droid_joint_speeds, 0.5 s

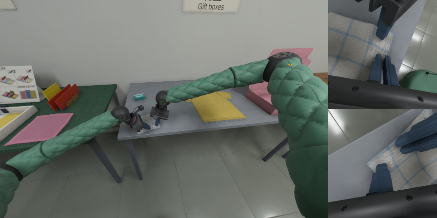R joints 102 32 -116 116 90 -56 -88, 658 -1 16, 3 21 -98, 17 96 21, 0. L joints 46 47 -57 127 68 -65 -5, 629 55 19, 20 -61 -77, -95 -31 0, 6. Torso joints 579. Base. Camera 147 -5 550, 78 -6 -62, -8 -100 0

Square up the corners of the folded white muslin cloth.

[0.00, 0.00, 0.00, 0.00, 0.00, 0.00, 0.00, 1.00, -0.03, 0.08, 0.02, 0.04, 0.04, 0.03, -0.03, 0.93, 0.000, 0.000, 0.000, 0.000]
